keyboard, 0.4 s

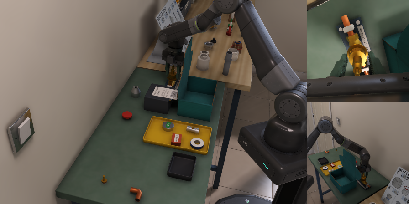R 131 810 1386, 0 100 0, 86 0 -51, 47. Base. Camera 887, 3 58 82, 100 -4 0

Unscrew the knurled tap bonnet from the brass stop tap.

> e41
